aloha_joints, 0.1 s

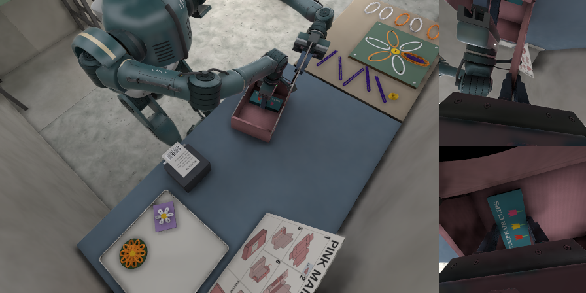R joints 91 -13 -108 66 -81 74 -110, 427 138 24, -1 0 -100, 13 -99 0, 57. L joints 63 61 -65 88 150 -61 100, 501 188 191, 10 -96 -26, 99 11 -3, 6. Torso joints 320. Base. Camera 614 -436 782, -27 35 -90, 83 56 -4
[1.097, 1.072, -1.137, 1.543, 2.619, -1.070, 1.750, 0.06, 1.585, -0.227, -1.887, 1.153, -1.416, 1.285, -1.915, 0.52, 0.320, 0.000, 0.000, 0.000]

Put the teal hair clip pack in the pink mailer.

[1.097, 1.072, -1.140, 1.543, 2.613, -1.069, 1.754, 0.05, 1.584, -0.227, -1.888, 1.152, -1.417, 1.284, -1.915, 0.67, 0.320, 0.000, 0.000, 0.000]
